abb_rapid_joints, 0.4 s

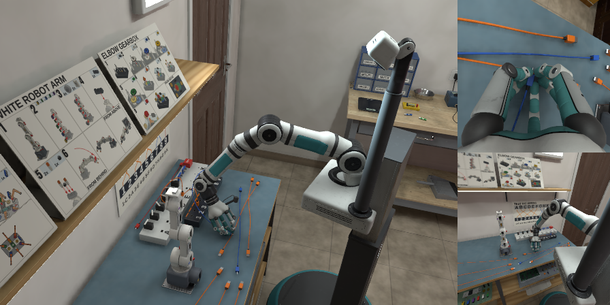R joints -27 69 75 20 72 -55, 448 292 24, -63 4 -77, 28 94 -18, 17, tips 0 -16 146, 15 -5 146, 9 13 146, -9 16 147, -18 -8 147. Torso joints 727. Base. Camera -232 1455 1289, 44 -72 -53, -84 -54 5
MoveAbsJ [-27.2,68.9,75.0,19.9,72.2,-54.7], vmax, fine, tool0;
g_MoveTo 17.4;
Set_thumb [0.0,-15.8,146.0];
Set_index [14.6,-4.8,146.1];
Set_middle [9.3,13.1,146.2];
Set_ring [-9.4,15.7,147.0];
Set_little [-18.3,-8.2,146.7];
Set_torso [726.7];
Set_base [0.0,0.0,0.0];

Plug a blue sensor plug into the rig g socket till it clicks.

MoveAbsJ [-27.1,69.6,73.9,19.8,72.5,-54.7], vmax, fine, tool0;
g_MoveTo 0.0;
Set_thumb [0.0,-12.4,144.4];
Set_index [8.8,-2.8,142.5];
Set_middle [6.2,7.8,142.6];
Set_ring [-6.4,8.8,143.1];
Set_little [-9.5,-3.1,142.4];
Set_base [0.0,0.1,0.0];
